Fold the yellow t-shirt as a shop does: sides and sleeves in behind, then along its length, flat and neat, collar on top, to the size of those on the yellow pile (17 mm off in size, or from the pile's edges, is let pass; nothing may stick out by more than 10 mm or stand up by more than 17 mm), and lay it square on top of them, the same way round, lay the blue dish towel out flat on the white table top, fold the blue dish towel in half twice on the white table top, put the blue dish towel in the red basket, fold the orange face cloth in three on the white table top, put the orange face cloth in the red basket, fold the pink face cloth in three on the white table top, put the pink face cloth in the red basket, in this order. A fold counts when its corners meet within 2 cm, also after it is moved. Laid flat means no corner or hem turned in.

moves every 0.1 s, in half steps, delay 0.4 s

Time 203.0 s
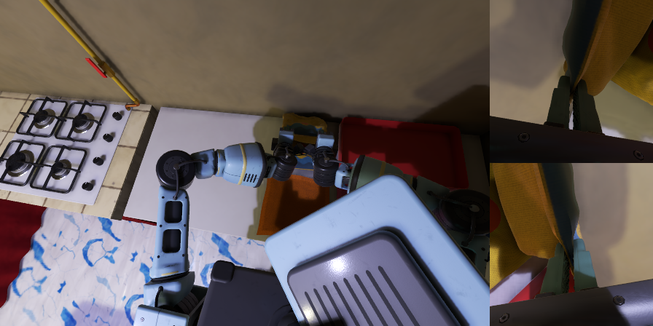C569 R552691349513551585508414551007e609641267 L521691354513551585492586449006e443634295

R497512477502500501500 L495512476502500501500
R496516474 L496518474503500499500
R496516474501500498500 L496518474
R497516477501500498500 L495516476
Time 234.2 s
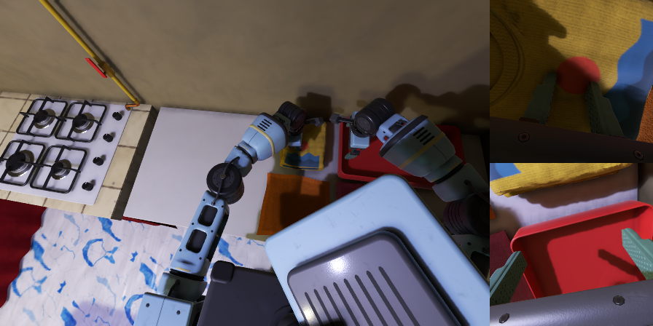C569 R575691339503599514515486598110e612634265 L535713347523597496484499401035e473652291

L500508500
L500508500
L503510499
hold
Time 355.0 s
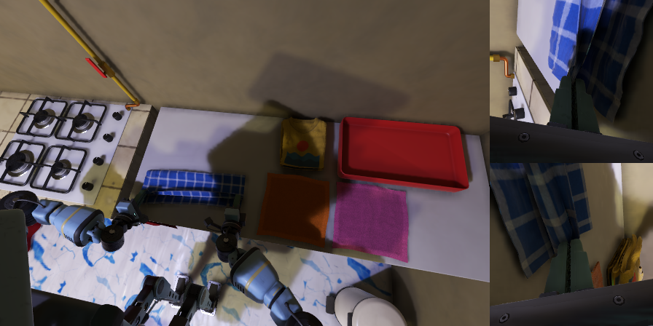C569 R473718296509550586505413550002e519665198 L372718304509550586495586450003e297669278

R500500500500500500524 L500498500500500500523
R501500498 L499498497
R500498496
L499500497
hold
L501500498
hold
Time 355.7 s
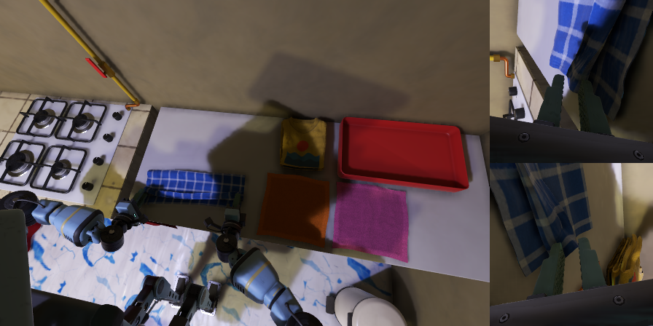C569 R473718296509550586505413550025e519665198 L372718303509550586495586450025e297669278

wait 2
R498500490 L498500490
R496500479 L496500480
R496500470 L494500469
R496498465 L495498463498500499500
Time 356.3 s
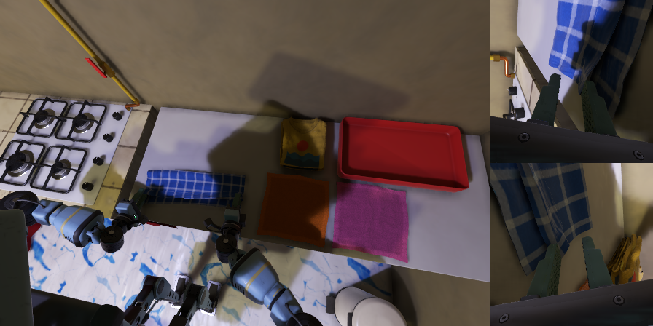C569 R473718296509550586505413550026e519665197 L372718303509550586495586450026e297669278

R494498460496500500500 L494498460496500500500
R495496458491500500500 L494496460493500501500e504502500
R496492461486500502500 L494492460487500501500e504496502
R496488465481500503500 L496486465479500502500
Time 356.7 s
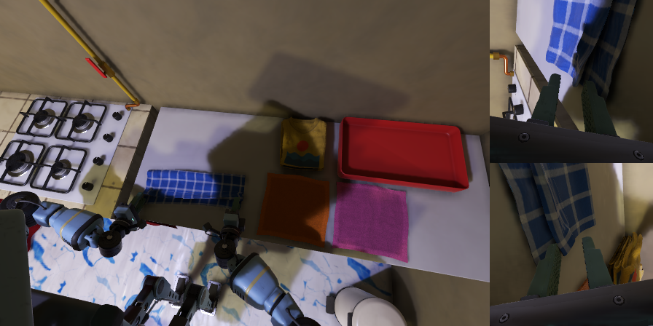C569 R472718291509550586505413550026e520664195 L371718298509550586495586450026e297671278

R497480472474500504500 L496482474472500503500
R498476479468500503500 L497478483470500504500
R497474488466500502500 L498474490467498505500
R498474490466500502500 L500474496465500504500
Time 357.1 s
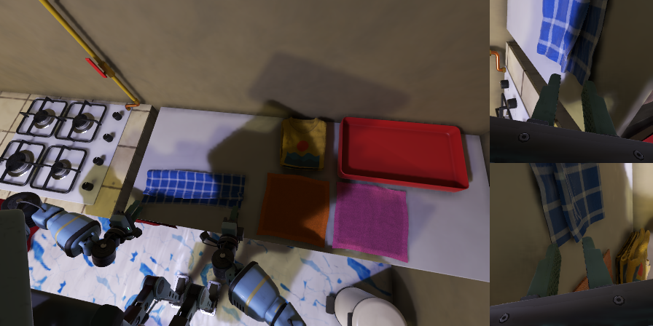C569 R471716282509557582506418557026e521661191 L370716289509557582494582443026e298671278

R499480493472500503500 L501478498472500503500
R498486495479500502500 L499484497482500501500
L499492497491500500500
R500498500
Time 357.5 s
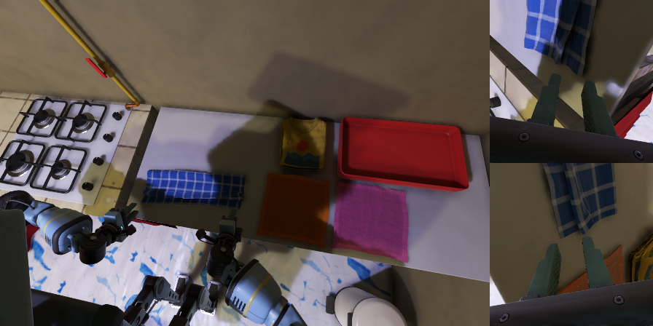C569 R470711278507574567508433574026e522656191 L370711286506574566492567426026e295668278

hold
hold
R498500505496506505540e499496513 L505500504497506503540
R497498512492514507540 L508498510492514507540
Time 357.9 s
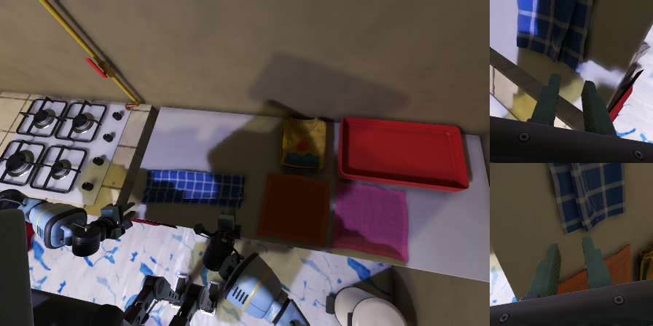C569 R470708277506582557508442581026e522654194 L369708285506582557491557419026e293665279

R494496517489522510540 L510496516489522510540
R491498520487528514540 L512498517487528514540
R490496522486530516540 L513498519486530516540
R490496522486530516537 L515496520486530516534
R492496523486530516500 L513496519485530513500
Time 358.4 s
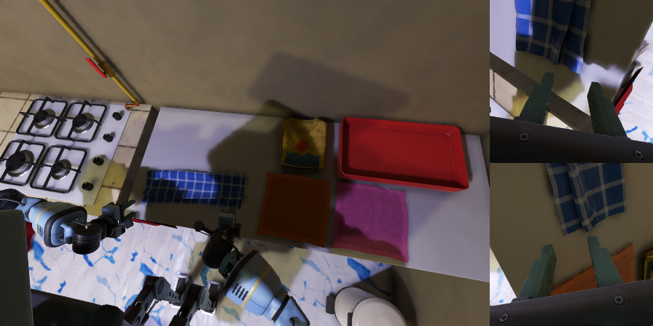C569 R470708278507583555514445582045e522654196 L370708286506583555486555418047e293664279

R491498525484530515500 L513496519485530513500
R489498524485530513500 L513498519487530514500e512474508
R489500524487532514500 L516498518487532514500
R490500522487532514500 L513500519487532514500
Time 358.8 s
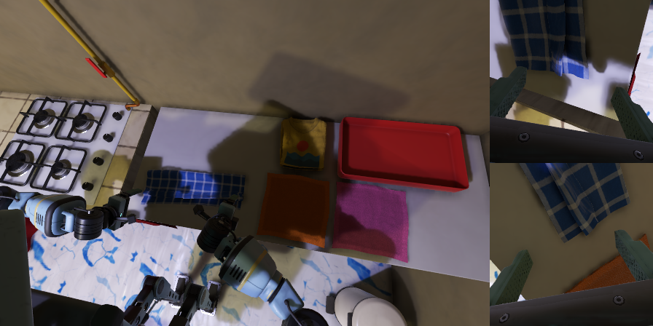C569 R468708282508589546534454582095e519656205 L373708290507589546466545418097e294659280

R489500524488532512500e483500538 L515500520488532512500
R488502526489532510500 L516502518488532512500
R487506525489532510500 L515504520489532510500
R487506523489532510500 L517506521489534510500
